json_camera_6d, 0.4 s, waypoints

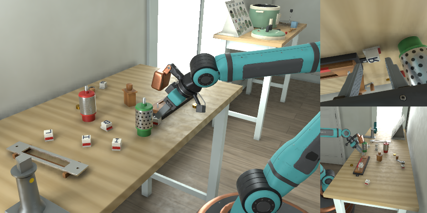R 8 19 1065, -57 58 58, -45 37 -82, 44. Camera 518, 2 -91 -42
{"arm": {"position": [0.008, 0.019, 1.065], "rotation": [0.687, 0.725, -0.052, -0.449, 0.366, -0.815], "gripper": 0.044}}

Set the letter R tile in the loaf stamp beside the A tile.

{"arm": {"position": [-0.012, 0.039, 1.086], "rotation": [0.690, 0.722, -0.046, -0.440, 0.368, -0.819], "gripper": 0.044}}
